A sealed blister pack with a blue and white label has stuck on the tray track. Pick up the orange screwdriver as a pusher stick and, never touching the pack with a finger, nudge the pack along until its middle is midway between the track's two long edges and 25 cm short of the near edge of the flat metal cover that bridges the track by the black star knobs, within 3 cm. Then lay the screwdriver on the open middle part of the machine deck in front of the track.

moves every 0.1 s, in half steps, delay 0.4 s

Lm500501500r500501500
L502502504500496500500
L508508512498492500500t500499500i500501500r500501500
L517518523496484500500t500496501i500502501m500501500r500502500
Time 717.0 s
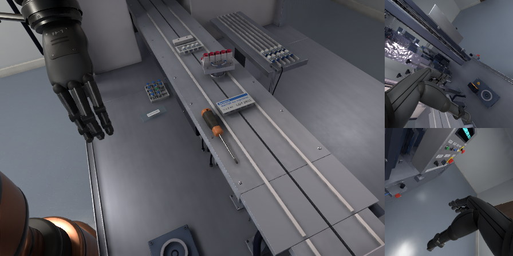C550 R374577178500600500538500407081t513490603i518589604m503590605r489590602e306484222 L457556308500600500462500592081t513510603i518411604m503411605r489410602e388470318

L525528531496474500500t500486503i500508502m500506500r500504500
L531536539494468502500t500498501i500503501m500503500r500503500
L535538543492466502500t500501500r500501500
L535540543494464500500t500500499i500499500m500501500r500502500
L535540543494464500500t500491501i500505501m500503500r500504500
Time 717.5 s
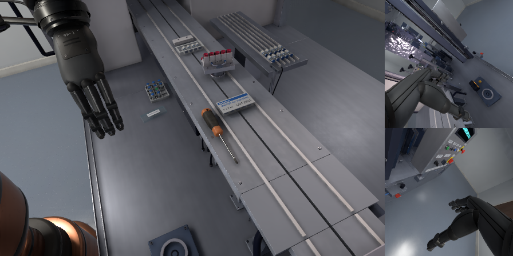C550 R374577178500600500538500407081t513490603i518589604m503590605r489590602e306484221 L460560313500600497451502587079t513505605i518414605m503413605r490413602e392471317

L535538545494464500500t500496501i500502501m500502500
L535538543494464500500t500484501i500510501m500506500r500504500
L535540543494464500500t500501499i500501499m500504500r500503500
L535540545492464500500m500504500r500503500
L535540545492464500500t500506498i500498498m500503500r500503500
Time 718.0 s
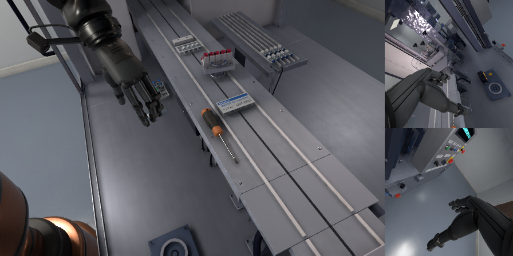C550 R374577178500600500538500407081t513490603i518589604m503590605r489590602e306484221 L470571324501600491425507565069t513499606i518419606m503417605r490418602e406477316

L533540543494464500500t500503499i500498499m500501500r500504500
L533538543494464500500t500490500i500506501m500504500
L535538543494464500500t500498500i500502500m500501500r500503500
L535540543494464500500t500490500i500508500m500503500r500503500
L535540543494464500500t500499500i500503500m500504500r500503500
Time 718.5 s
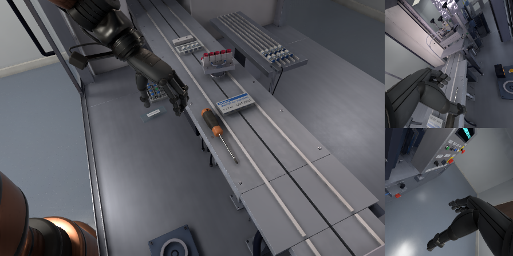C550 R374577178500600500538500407081t513490603i518589604m503590605r489590602e306484221 L480582336504599485407510536065t513499605i518421605m503423605r490423602e418486317

L535538543494464500500t500499500i500504500m500505500r500503500
L535538543494464500500t500494500i500504500m500503500r500504500
L535540543494464500500t500498500m500504500
L535544545492464500500t500491499i500505500m500504500r500504500
L536552547494466500500t501482497i500510499m500507499
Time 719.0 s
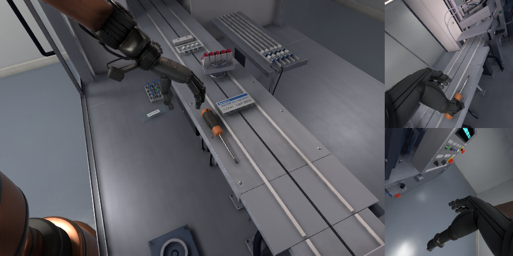C550 R374577178500600500538500407081t513490603i518589604m503590605r489590602e306484221 L490593348510598481401510502051t513492605i518428606m504428605r490427602e427497319

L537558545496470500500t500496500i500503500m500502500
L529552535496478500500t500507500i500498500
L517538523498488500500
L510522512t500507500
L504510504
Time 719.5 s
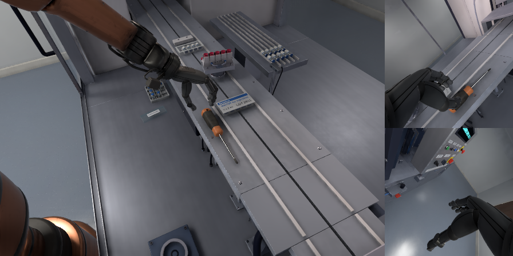C550 R374577178500600500538500407081t513490603i518589604m503590605r489590602e306484221 L500606360516596479405509470029t513477604i518437605m504435605r490432602e435512322

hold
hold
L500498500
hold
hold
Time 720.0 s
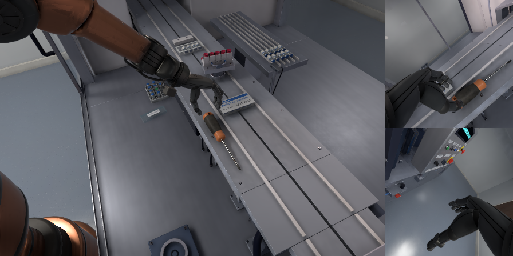C550 R374577178500600500538500407081t513490603i518589604m503590605r489590602e306484221 L503612363517596479407508464042t513488604i518433605m504433605r490432602e438518324

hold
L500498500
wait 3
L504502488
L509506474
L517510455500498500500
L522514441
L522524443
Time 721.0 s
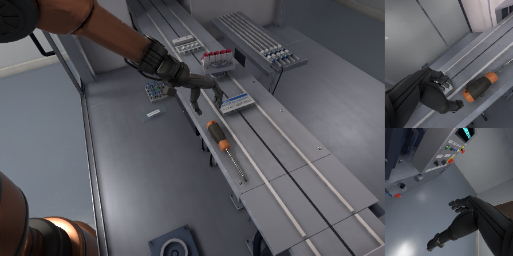C550 R374577178500600500538500407081t513490603i518589604m503590605r489590602e306484221 L503612363517596479407508465042t513488604i518433605m504433605r490432602e438518323

L515534460
L509536480
L502534494t500494500i500505500m500505500r500505500
L500530500
L498526502i500505500m500505500r500505500
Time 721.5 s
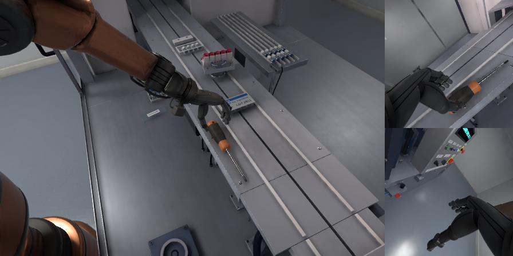C550 R374577178500600500538500407081t513490603i518589604m503590605r489590602e306484221 L508618350517596479407508464042t513488604i518433605m504433605r490432602e440520316

L498516502t500496500i500505500m500505500r500505500
Lt500497500i500505500m500505500r500505500
Lt500501500i500503500m500505500r500505500
Lt500496499m500501499r500505500
Lt501487497i500506498m500502498
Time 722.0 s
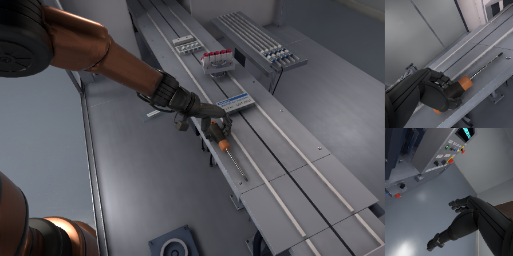C550 R374577178500600500538500407081t513490603i518589604m503590605r489590602e306484221 L508625349517596479407508464031t513483604i518439605m504440605r490439602e442527316

Lt501478494i500511497m500504498r500503499
Lt501477494i500511497m500505499r500504499
Li499512497m500506499
L500496500
L500486500
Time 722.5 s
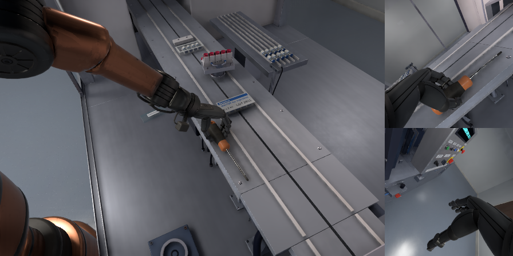C550 R374577178500600500538500407081t513490603i518589604m503590605r489590602e306484221 L508625349517596479407508464027t513482604i518442605m504442604r490444602e442527316

L498472500
L498450502
L498432512504500500500
L497432540516500503500
L496442568526502503500
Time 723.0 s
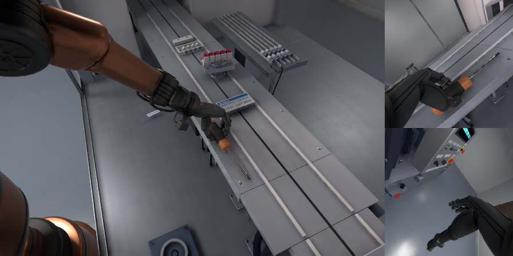C550 R374577178500600500538500407081t513490603i518589604m503590605r489590602e306484221 L508623349517596479407508464026t514481604i517442605m503442605r489444602e441524316

L497454586534502503500
L499462592536502505500e496496514
L499466592538502505500e497502516
L497466594538502505500e502510512
L497466594538502505500t500478493
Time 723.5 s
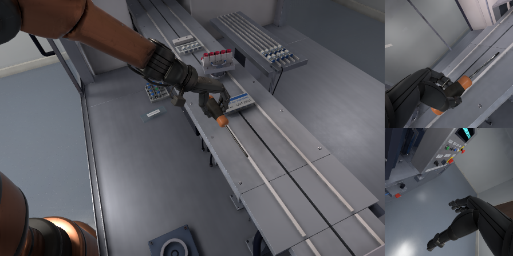C550 R374577178500600500538500407081t513490603i518589604m503590605r489590602e306484221 L507607363515599496407513466026t514481604i517442605m503443605r489444602e438515316

L499466594538502503500
L497468592536502503500
L497470588534502505500
L497474578532502503500
L498478564526502503500
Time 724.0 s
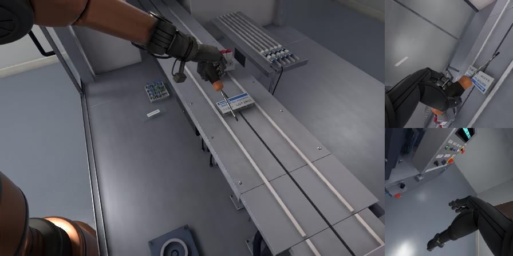C550 R374577178500600500538500407081t513490603i518589604m503590605r489590602e306484221 L507598390510595531405519474026t514481604i517442605m503442605r489444602e439518320

L499484544518502503500
L499490528512500500500t499478493
L500494514
L500496506504500500500
L500498502
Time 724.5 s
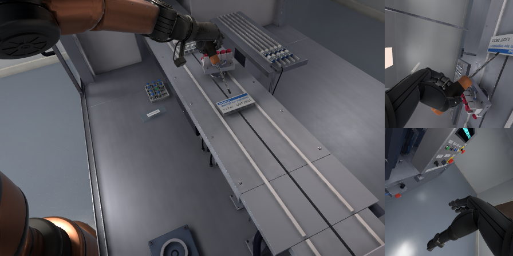C550 R374577178500600500538500407081t513490603i518589604m503590605r489590602e306484221 L506591410508584554404521481026t514481604i517442605m503442605r489444602e440526324

hold
hold
hold
hold
hold
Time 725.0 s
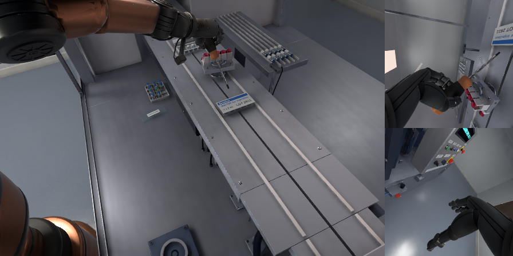C550 R374577178500600500538500407081t513490603i518589604m503590605r489590602e306484221 L506591412508582557404522482026t513481604i517442605m503442605r489444602e440527324

L498500498
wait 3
L500510498
L502522496t498478493r501504499
L504532490
L507534484
L509524476
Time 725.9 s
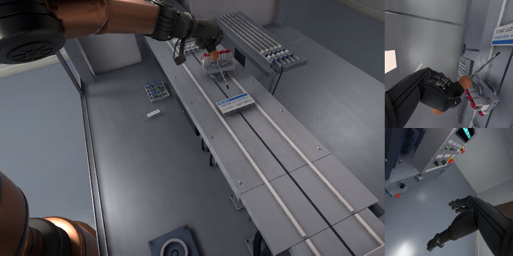C550 R374577178500600500538500407081t513490603i518589604m503590605r489590602e306484221 L506591412508582557404522482026t513481604i517442605m503442605r489444602e441528324

L511508472
L515498460
L520498451
L524498445e503486466
L524498443
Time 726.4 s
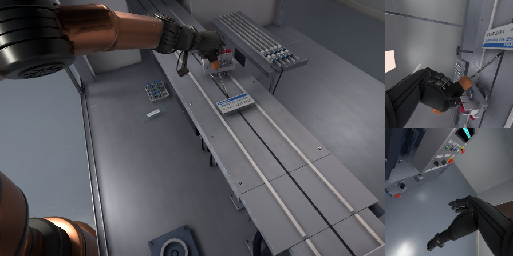C550 R374577178500600500538500407081t513490603i518589604m503590605r489590602e306484221 L508598407508582557404522482026t512481604i517442605m503442605r490444602e443533320

L524498441
L524498441
L524498441t501478493r500505498
L526500441
L526500441
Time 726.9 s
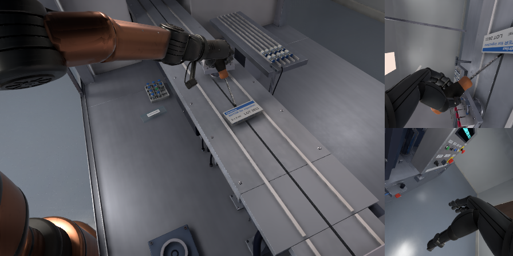C550 R374577178500600500538500407081t513490603i518589604m503590605r489590602e306484221 L514598393508582557404522482026t512481604i517442605m503442605r490443602e444531310

L524498443
L524498441
L524498441r500503499
L524498443
L522498449
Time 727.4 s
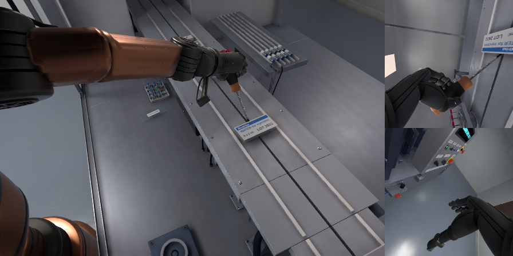C550 R374577178500600500538500407081t513490603i518589604m503590605r489590602e306484222 L521598377508582557404522482026t512481604i517442605m503442605r489444602e444530300

L517498461
L511498472
L504498488
L500498496
hold
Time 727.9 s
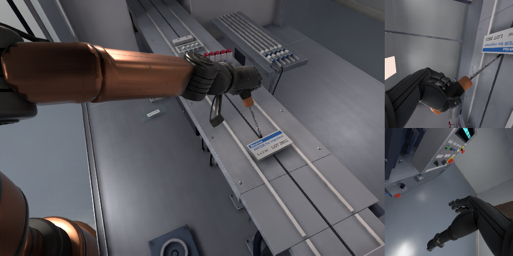C550 R374577178500600500538500407081t513490603i518589604m503590605r489590602e306484222 L527598362508582557404522482026t512481604i517442605m503442605r489444602e443530294

hold
L494488510
L487476520498500498500
L467468527494500498500
L447470530486500498500
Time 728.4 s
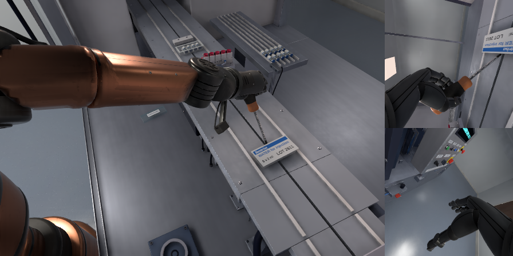C550 R374577178500600500538500407081t513490603i518589604m503590605r489590602e306484222 L528598360508582557404522482026t512481604i517442605m503442605r489443602e443529294

L423490526476498497500e484446507
L405514521470498497500e484452511
L397524515466498495500e485456522
L397524515464498495500
L397524517464498495500
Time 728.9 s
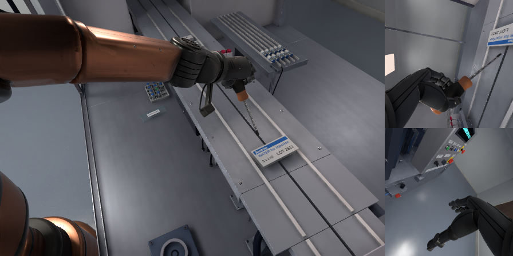C550 R374577178500600500538500407081t513490603i518589604m503590605r489590602e306484221 L517593366509587548405522479026t512481604i517442605m503442605r489443602e441519294

L395526517464498495500
L397530515464498495500
L399536515464500497500e494498568
L403542517466500497500e498512570
L407550515468498497500
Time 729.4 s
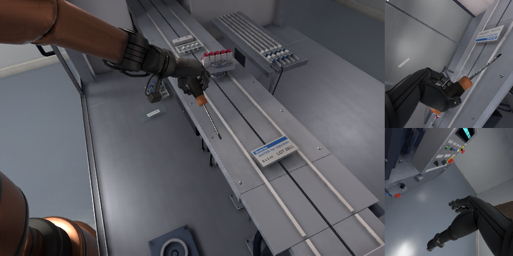C550 R374577178500600500538500407081t513490603i518589604m503590605r489590602e306484221 L489600369514597518406519471026t512481604i517442605m503442605r489443602e437510303

L413562515472498497500
L420568513474500497500
L430578514478500497500
L440584514482500497500
L450592510488500498500
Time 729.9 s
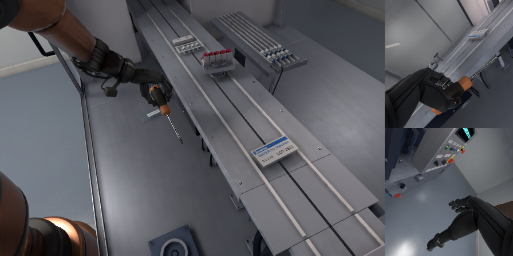C550 R374577178500600500538500407081t513490603i518589604m503590605r489590602e306484221 L464613372517598489407513465026t512481604i517442605m503442605r489444602e437516321

L458594509492498498500
L468598507494498500500
L476600507
L480604507
L484602507
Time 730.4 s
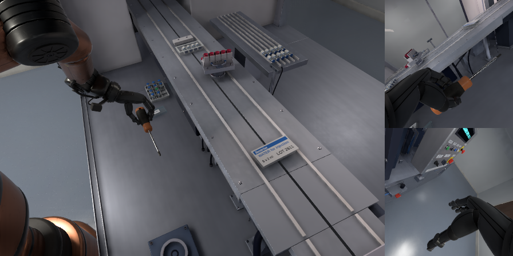C550 R374577178500600500538500407081t513490603i518589604m503590605r489590602e306484222 L448637375520595475408510463026t512481604i517442605m503442605r489444602e438540337

L486598506
L486592504500500500500
L490578502
L496566502
L498550500
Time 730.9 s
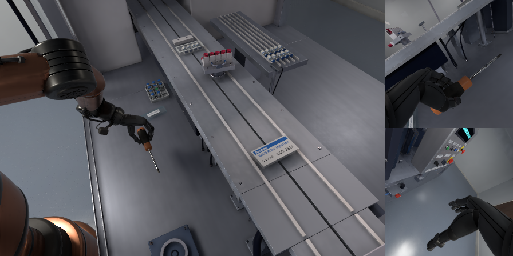C550 R374577178500600500538500407081t513490603i518589604m503590605r489590602e306484222 L443665376519594473408509463026t512481604i517442605m503442605r489444602e432565343

L498536500
L500518500
hold
hold
L500500500
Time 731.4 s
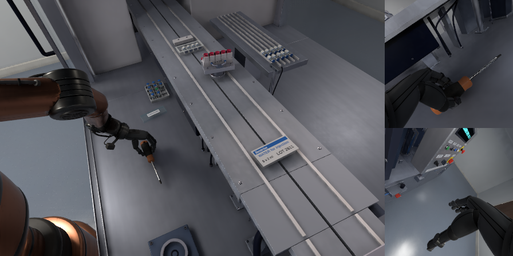C550 R374577178500600500538500407081t513490603i518589604m503590605r489590602e306484222 L442682377519594473407509463026t512481604i517442605m503442605r489444602e425579345

L500504500
L500508500
L500510500
L500510500
L500498500
hold
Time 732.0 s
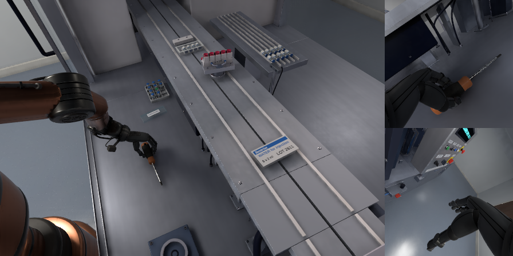C550 R374577178500600500538500407081t513490603i518589604m503590605r489590602e306484222 L442683377519594473407508463026t512481604i517442605m503442605r489444602e424580345

L500500500
hold
hold
hold
Lt501481495i500510498m500504499r501502500
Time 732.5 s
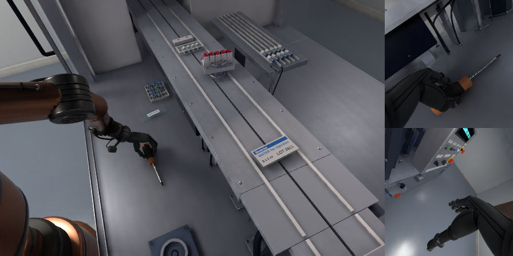C550 R374577178500600500538500407081t513490603i518589604m503590605r489590602e306484221 L442684377519594473407509463026t513481604i517442605m503442605r489444602e424580345

Lt500492498i500504499m500502499r500501500
Lt500501500i500499500m500499500r500499500
Lt500503500i500498500m500497500r500497500
Lt500504500i500496500m500496500r500495500
Lt500505500i500494500m500494500r500493500
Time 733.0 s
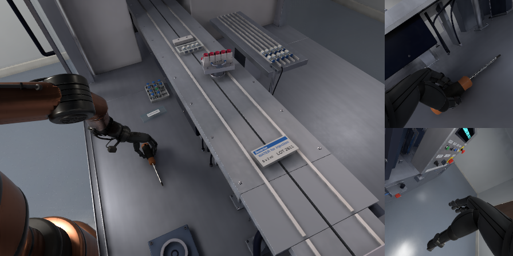C550 R374577178500600500538500407081t513490603i518589604m503590605r489590602e306484222 L442684377519594473407509463027t513481604i517441605m503442605r489443602e424580345

Lt500503500i500496500
Lt500501500
Lt500502500i500497500m500497500r500496500
L500486500t500505500i500495500m500495500r500494500
L498470500t500503500i500497500m500497500r500496500
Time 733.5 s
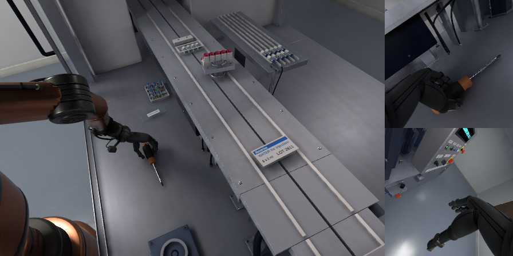C550 R374577178500600500538500407081t513490603i518589604m503590605r489590602e306484222 L442684377519594473407509463039t513487604i517435605m503436605r489436602e424581345

L498446500t500508500i500492500m500492500r500492500
L496424498t500503500i500497500m500497500r500497500
L492412496t500509500i500491500m500491500r500491500
L490412496t500503500i500497500m500497500r500497500
L492428496t500507500i500494500m500493500r500493500
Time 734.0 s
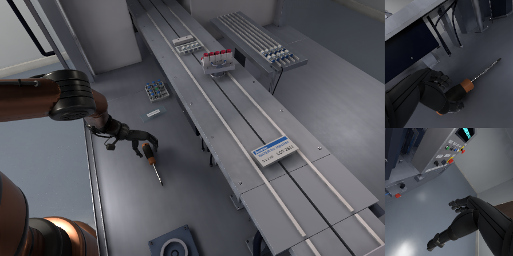C550 R374577178500600500538500407081t513490603i518589604m503590605r489590602e306484222 L442677377520594473408509463049t513492604i517429606m503430605r489429602e427575345

L494452500
L496476500
hold
L500498500
hold
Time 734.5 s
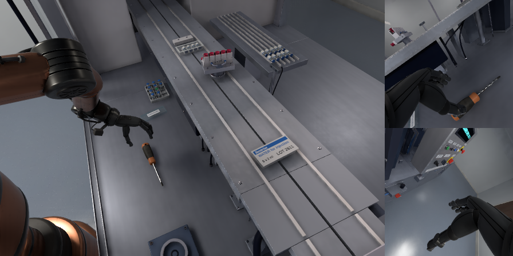C550 R374577178500600500538500407081t513490603i518589604m503590605r489590602e306484222 L440657376520594474408509463068t512501604i517421606m503420605r489420602e433559343

hold
hold
hold
hold
hold
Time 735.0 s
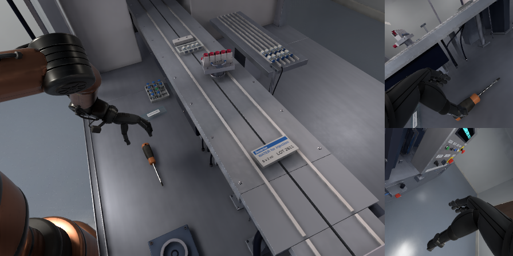C550 R374577178500600500538500407081t513490603i518589604m503590605r489590602e306484222 L440656376519594473407509463070t512502604i517420606m503419605r489419602e433558343

hold
hold
hold
hold
hold
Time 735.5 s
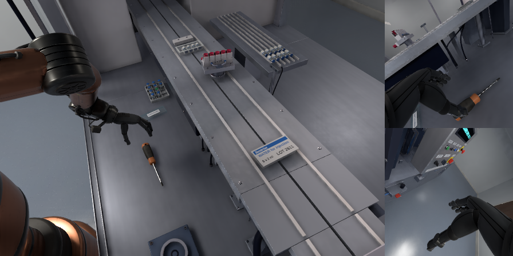C550 R374577178500600500538500407081t513490603i518589604m503590605r489590602e306484222 L440656376519594473407509463070t512502604i517420606m503419605r489419602e433558343

done
